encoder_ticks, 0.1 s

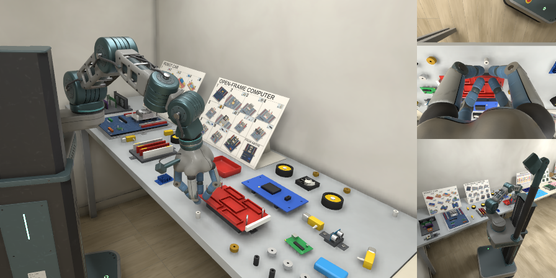R joints 74 78 52 65 -21 61 -109, -303 -462 81, 6 -17 -98, 91 -40 13, 20, tips 0 -19 157, 19 0 157, 0 19 157, -19 0 158. Torso joints 584. Base. Camera -1012 -257 558, 88 -28 -39, -28 -96 5
2890,2935,2635,2784,1804,2737,813,20,0,-19,157,19,0,157,0,19,157,-19,0,158,584,0,0,2048

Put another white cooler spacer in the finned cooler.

2885,2938,2654,2786,1817,2717,802,20,0,-19,157,19,0,157,0,19,157,-19,0,158,584,0,0,2048
